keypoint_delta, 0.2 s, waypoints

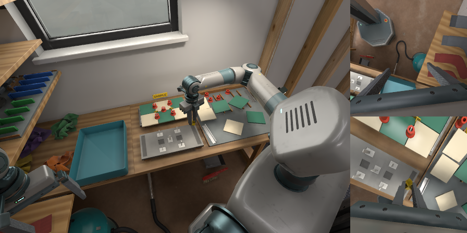R 58 689 648, 3 100 4, 84 -5 54, 22. L -371 502 137, 0 100 0, -76 0 -65, 128. Base. Camera 817, -4 70 71, 100 6 0

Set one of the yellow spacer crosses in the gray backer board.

R432500473522499514482500496 L500500500499500500499499500 B500500500
